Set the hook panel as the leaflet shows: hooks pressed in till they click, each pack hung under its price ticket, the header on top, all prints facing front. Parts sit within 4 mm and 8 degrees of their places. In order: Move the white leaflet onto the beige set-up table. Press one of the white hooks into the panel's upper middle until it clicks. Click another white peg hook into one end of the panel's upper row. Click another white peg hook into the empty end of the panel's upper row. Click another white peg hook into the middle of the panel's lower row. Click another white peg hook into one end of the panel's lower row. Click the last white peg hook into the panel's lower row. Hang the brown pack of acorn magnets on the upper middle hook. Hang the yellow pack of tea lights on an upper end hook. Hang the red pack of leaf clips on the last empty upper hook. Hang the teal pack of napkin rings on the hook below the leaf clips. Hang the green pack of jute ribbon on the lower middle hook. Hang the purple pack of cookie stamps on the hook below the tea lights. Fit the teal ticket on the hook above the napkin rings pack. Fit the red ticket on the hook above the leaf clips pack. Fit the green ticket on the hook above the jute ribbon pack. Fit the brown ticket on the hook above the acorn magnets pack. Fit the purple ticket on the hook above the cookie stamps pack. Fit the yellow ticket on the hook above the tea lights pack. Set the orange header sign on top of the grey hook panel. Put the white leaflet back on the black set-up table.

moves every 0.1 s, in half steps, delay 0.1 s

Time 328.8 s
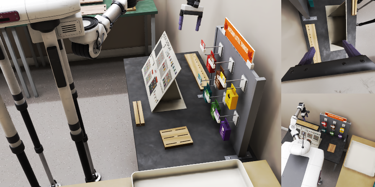C539 R558680611486595473405480478090e480628603

R500502500
hold
hold
hold
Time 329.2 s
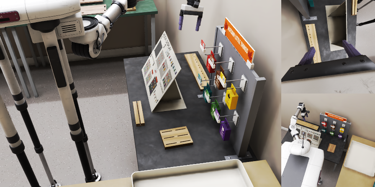C539 R558681611486595473405480478090e480628603

hold
hold
hold
hold
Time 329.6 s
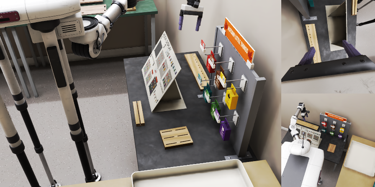C539 R558681611486595473405480478090e480628603

done
